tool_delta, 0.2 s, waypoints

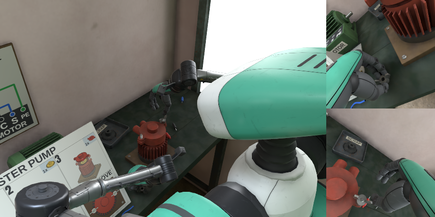R 3 635 812, 0 100 0, -71 0 71, 33, tips 16 27 123, 24 74 125, 7 74 125, -10 40 65, -21 39 59. L -57 789 576, -1 100 1, 79 1 -61, 13, tips 15 -33 124, 25 -61 126, 6 -61 125, -10 -43 56, -22 -42 51. Base. Camera 1584, 1 61 79, 100 -2 0

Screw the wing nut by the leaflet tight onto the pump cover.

R506480501500500500505t497494501i500500500l500500499 L500500500500500500487t503488496i498508497m500504498r500500500l500500500 B500500500
